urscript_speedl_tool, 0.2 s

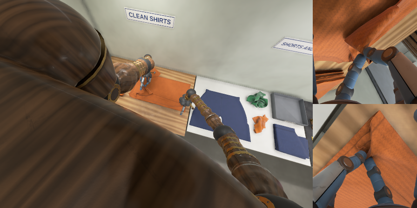R 296 1096 384, 0 100 0, -96 0 27, 0, tips 0 -9 182, 116 0 177, 0 9 182, -116 0 177. L -136 1035 590, -18 77 -62, 96 0 -28, 0, tips 0 10 179, 129 0 171, 0 -10 181, -116 0 177. Base. Head 38 70. Camera 1937, 0 94 33, 100 0 0

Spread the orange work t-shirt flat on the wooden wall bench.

speedl(in_tool([0.000, -0.006, -0.005, 0.00, 0.00, 0.00]), a=5) # right
rq_move(246) # right
set_thumb([0.000, -0.210, 0.075]) # right
set_index([0.101, 0.000, -0.061]) # right
set_middle([0.000, 0.245, 0.115]) # right
set_ring([-0.116, 0.000, -0.071]) # right
speedl(in_tool([0.000, 0.000, 0.000, 0.00, 0.00, 0.00]), a=5) # left
rq_move(255) # left
set_thumb([0.000, 0.000, 0.000]) # left
set_index([0.000, 0.000, 0.000]) # left
set_middle([0.000, 0.000, 0.000]) # left
set_ring([0.000, 0.000, 0.000]) # left
set_base([0.000, 0.000, 0.00])
set_head([0.00, 0.00])
